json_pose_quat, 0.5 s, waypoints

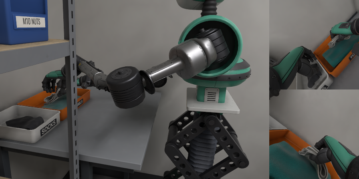R 744 -76 87, 64 6 -77, 76 10 64, 7, tips 16 32 125, 22 55 127, 3 54 128, -13 49 122, -28 49 109. L 649 103 153, 30 -8 -95, -91 28 -31, 25, tips 15 -27 124, 21 -67 125, 4 -67 125, -13 -68 121, -28 -70 110. Base. Camera 103 946 470, 20 -94 -29, -97 -23 5
{"right": {"position": [0.744, -0.076, 0.087], "rotation": [0.231, 0.624, 0.703, 0.249], "gripper": 0.007, "thumb": [0.016, 0.032, 0.125], "index": [0.022, 0.055, 0.127], "middle": [0.003, 0.054, 0.128], "ring": [-0.013, 0.049, 0.122], "little": [-0.028, 0.049, 0.109]}, "left": {"position": [0.649, 0.103, 0.153], "rotation": [0.098, -0.588, 0.793, -0.124], "gripper": 0.025, "thumb": [0.015, -0.027, 0.124], "index": [0.021, -0.067, 0.125], "middle": [0.004, -0.067, 0.125], "ring": [-0.013, -0.068, 0.121], "little": [-0.028, -0.070, 0.110]}, "base": [0.000, 0.000, 0.000]}

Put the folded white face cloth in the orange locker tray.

{"right": {"position": [0.733, -0.074, 0.081], "rotation": [0.221, 0.634, 0.701, 0.239], "gripper": 0.000, "thumb": [0.017, 0.052, 0.119], "index": [0.020, 0.041, 0.122], "middle": [0.005, 0.045, 0.122], "ring": [-0.013, 0.047, 0.122]}, "left": {"position": [0.648, 0.103, 0.152], "gripper": 0.026, "thumb": [0.015, -0.026, 0.124]}}
